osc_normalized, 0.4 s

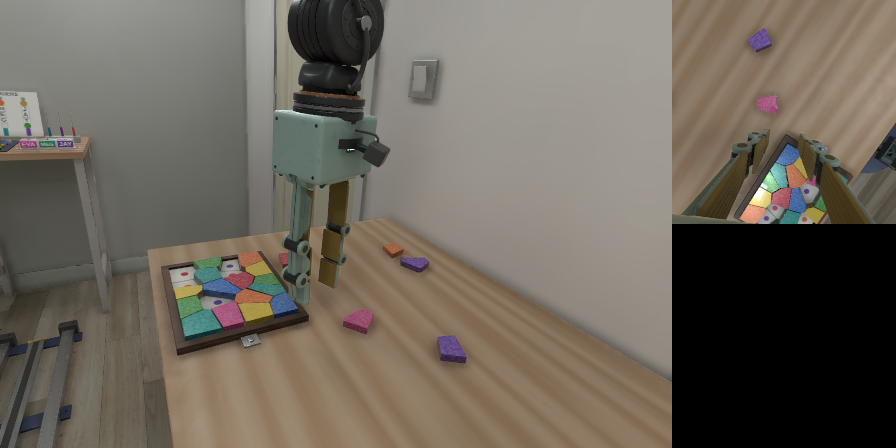R 687 149 77, -2 1 -100, -91 -41 1, 56. Camera 470 -276 356, 47 81 -37, 88 -48 7

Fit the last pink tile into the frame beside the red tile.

[0.336, -0.176, -0.088, -0.012, 0.004, 0.252, 0.36]
